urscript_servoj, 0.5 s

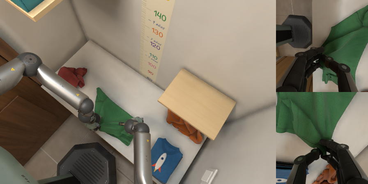R joints 40 31 -66 80 -56 -46 76, 548 -165 75, 26 1 -97, 79 58 22, 0, tips 0 -4 142, 23 2 144, 0 12 148, -23 1 144. L joints 70 14 -115 94 -61 -22 -11, 389 36 95, 0 -1 -100, 100 0 0, 0, tips 0 5 142, 23 -3 144, 0 -13 147, -23 -3 144. Torso joints 935. Base. Camera 386 -278 1176, 28 21 -94, 62 -78 1
servoj([0.6948, 0.5451, -1.1505, 1.4017, -0.9709, -0.7958, 1.3293]) # right
rq_move(255) # right
set_thumb([0.000, -0.004, 0.142]) # right
set_index([0.023, 0.002, 0.144]) # right
set_middle([0.000, 0.012, 0.148]) # right
set_ring([-0.023, 0.001, 0.144]) # right
servoj([1.2183, 0.2380, -2.0116, 1.6453, -1.0593, -0.3824, -0.1841]) # left
rq_move(255) # left
set_thumb([0.000, 0.005, 0.142]) # left
set_index([0.023, -0.003, 0.144]) # left
set_middle([0.000, -0.013, 0.147]) # left
set_ring([-0.023, -0.003, 0.144]) # left
set_torso([0.935])
set_base([0.000, 0.000, 0.0000])

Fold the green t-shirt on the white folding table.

servoj([0.4659, 0.4538, -0.7738, 1.4004, -0.9644, -0.9957, 1.0427]) # right
set_thumb([0.000, 0.002, 0.139]) # right
set_index([0.023, 0.003, 0.144]) # right
set_middle([0.000, 0.002, 0.144]) # right
servoj([1.2178, 0.2378, -2.0119, 1.6443, -1.0587, -0.3824, -0.1849]) # left
set_thumb([0.000, -0.002, 0.139]) # left
set_middle([0.000, -0.002, 0.143]) # left
